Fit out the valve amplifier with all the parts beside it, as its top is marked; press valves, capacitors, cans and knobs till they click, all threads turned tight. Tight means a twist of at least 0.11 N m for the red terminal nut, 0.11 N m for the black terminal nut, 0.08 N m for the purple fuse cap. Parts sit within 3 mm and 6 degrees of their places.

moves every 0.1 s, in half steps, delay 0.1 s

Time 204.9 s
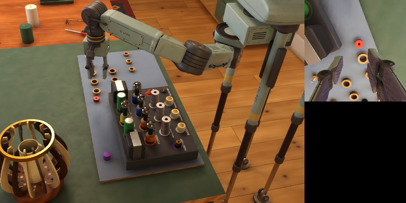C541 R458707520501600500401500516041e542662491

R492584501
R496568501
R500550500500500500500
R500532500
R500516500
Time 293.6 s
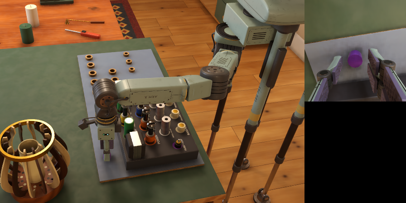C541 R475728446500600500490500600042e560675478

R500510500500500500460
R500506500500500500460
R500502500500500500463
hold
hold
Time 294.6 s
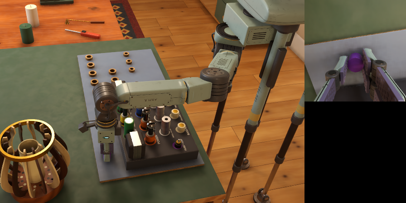C541 R475730446500600500490500600024e560676477

Re501528494
R502496500
R502484500
R502464500500496500500
R502442502500490500500
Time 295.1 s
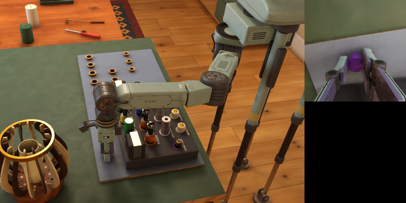C541 R475729446500600500490500600023e560678477

R506422501500482500500
R514406502500472498500
R525396504500460500500
R537394506500446500500
R556404505500432500500
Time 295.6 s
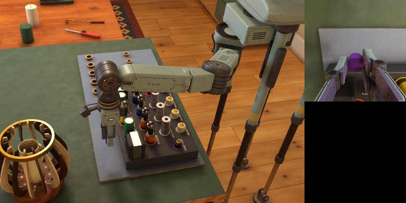C541 R479706447500600500465500594023e562665480

R570422507502422500500
R583438508502412500500e575466498
R589460509502412500500e584476496
R593480509502412498500e592488495
R601492509502414498500e598508490
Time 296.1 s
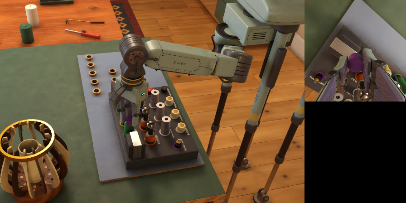C541 R499689449499600499412500547023e582657480

R605504511502418500500e603526487
R611516512502424500500e610526494
R610528512502434500500
R599544510502450500500e605506519
R576556507502466500500
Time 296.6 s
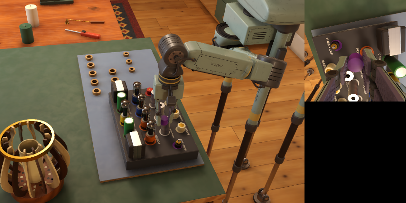C541 R526692452499600499401499483023e609661480

R550564506502478498500
R525558504502486500500
R508546501
R502530500500496500500
hold
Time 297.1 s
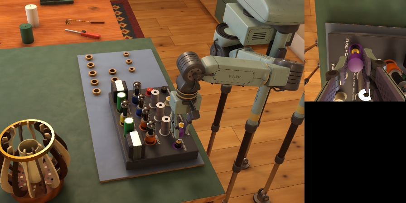C541 R535705453500600500405500468023e618665481

hold
hold
hold
R502508498
R502516498
R502516500
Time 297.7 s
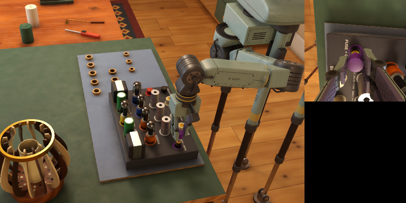C541 R535707452500600500405500468023e619666481

R500510500
R500508500
R500508500
R500510500
R500510500
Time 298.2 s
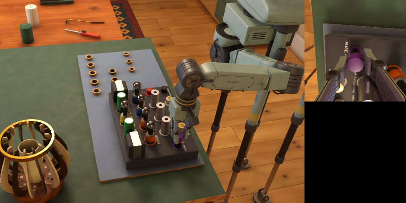C541 R535710452500600500405500468023e619667481

R500512500
R500512500
R500510500
R500510500
hold
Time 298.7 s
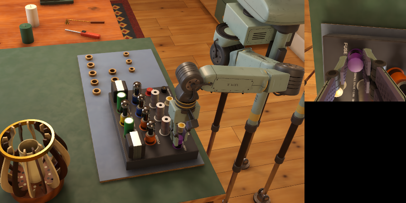C541 R535713452500600500405500468023e619668481

hold
R500504500500534500500
R500504500500568500500
R500504500500594500500
R500504500500608500500e502506498
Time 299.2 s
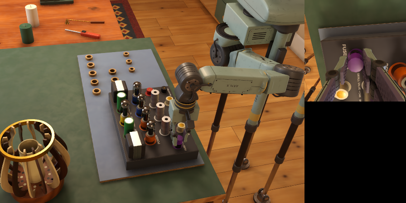C541 R535713452500600500401500489024e619670480

R502504500500612500500
R502504500500614500500
R502504500502614500500e502498502
R502504500502614500500
R502504500500612500500
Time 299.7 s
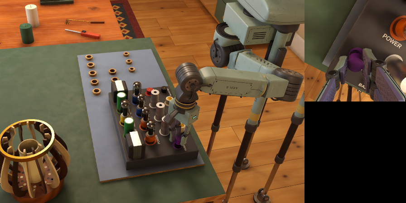C541 R535713452500600500442500582024e619671479

R502502500502614500500e500498502
R502502500502614500500
R502502500500612500500e500506498
R502502500500612498500e500498500
R502502500500614498500e500494502
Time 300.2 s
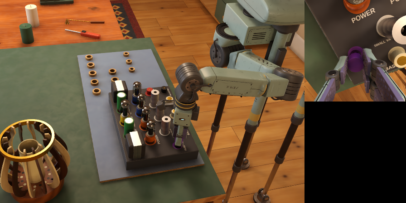C541 R535713452499600500537501593024e619672479

R502502500500612498500e500500500
R504502499502612498500e500492502
R504502499500614498500
R504502499500612498500e500506498
R502502500500612498500e498494502
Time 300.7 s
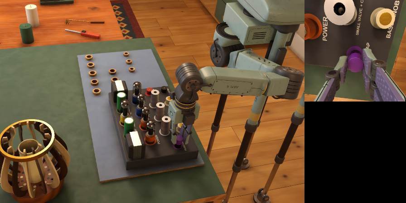C541 R535713453499600500598501519024e619672479

R502502500500612498500
R502502498500614498500
R504502497500610498500
R502502498500590498500e500506498
R502502498500568498500e505480507
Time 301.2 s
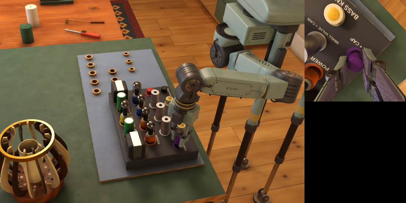C541 R535713453499600500577501437024e619675478

R502502498500538498500
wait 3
R502498498
R502496498
R502496498498500500500
hold
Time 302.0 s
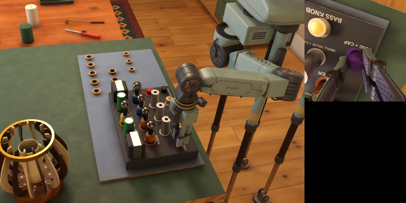C541 R535713453500600501554501416024e619672479

hold
R502498498498500498510
R502500498498498498500
R502500498500490500500
R500502500500476500500
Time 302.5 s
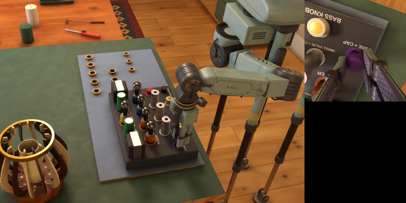C541 R535713452500600500554500416029e619672479

R500500500500452500500
R500500500500428500500e502474510
R500500500500410500500
R500500500500398500500
R500500500500390500500
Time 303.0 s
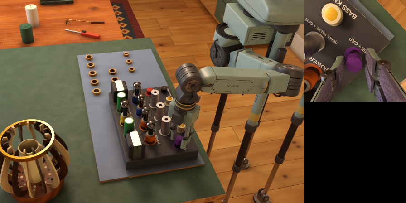C541 R535714452500600500587500450034e620668481

R500500500500388500500
R500500500500392500500e501490504
R500500500500390500500
R500500500500392500500e500494502
R500498500500390500500e500502498
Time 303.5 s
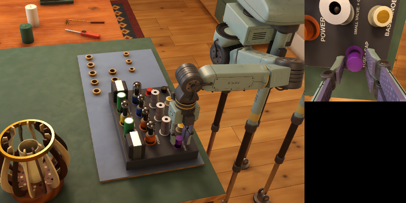C541 R535714452500600500585500552034e620662483

R500500500500390500500
R500500500500390500500e502508498
R500500500500390500500
R500502500500390500500e502508498
R500498500500392500500e500504498
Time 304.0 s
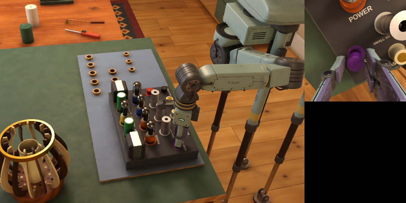C541 R535714452500600500514500599034e620663483

R500500500500390500500e500500500
R500500500500392500500e500504498
R500500500500390500500
R500500500500392500500e500500500
R500498500500392500500e500500500
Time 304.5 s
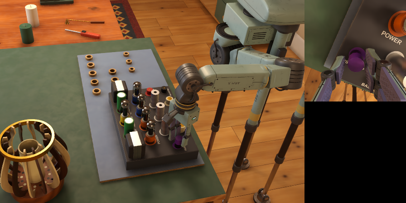C541 R535714452500600500420500561034e620662483

R500500500500388500500e500500500
R500500500500388500500e500504498
R500500500500390500500
R500502500500390500500e499508496
R500500500500392500500e498502498
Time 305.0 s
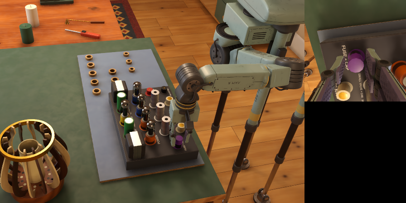C541 R535713452500600500405500468034e620663483

R498502500500392500479
R500498500500410500500e498498500
R500498502500434500500e501514494
R500502500500464500500
R500502500500494500500
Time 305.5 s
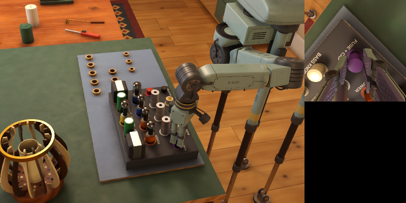C541 R535713452500600500454500411024e620664482

R500502500500532500500
R500502500500566500500
R500502500500590500500e499518492
R500502500500606500500
R500502500500612500500
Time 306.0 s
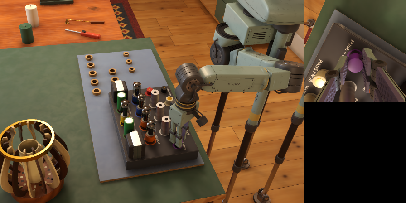C541 R535713452500600500425500434024e620666481

R500502500500612500500
R500502500500614500500
R502502502500612500500e497514494
R502502502500614500500e500502500
R502502502500612498500e501484506
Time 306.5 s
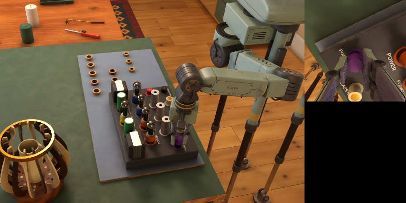C541 R535713452500600500404500528023e619672479

R502502502500612498500
R502500502500614500500e504506499
R504500499500612500500e502496502
R504500499500612500500
R504500499498612500500e500506498
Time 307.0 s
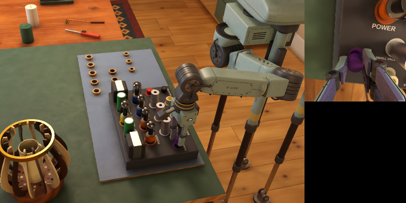C541 R535713452500600500480499598023e619672479

R504500499498612500500e503494504
R504500499498610500500
R504500499498610500500e502496502
R504500497498612500500e503492504
R504500497498610500500
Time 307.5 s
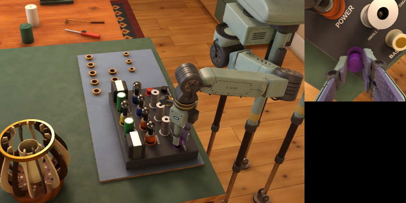C541 R535714453500600501571500570023e619671479

R504500497498612500500e504502501
R504500497498614500500e502496502
R504500497498614500500
R502500498500614500500e504500501
R502500498500610500500e503492504
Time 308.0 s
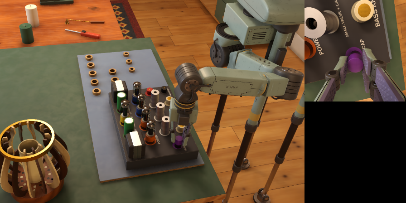C541 R535714453500600500599500487023e619672479

R502500498500608502500
R502500498500592500500
R502500498500566500500
R500500498500536502500
hold
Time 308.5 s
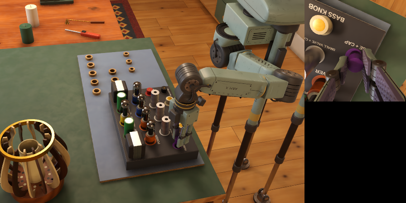C541 R535714453500600500557500418023e619674478

hold
R500500498500500500510
hold
hold
hold
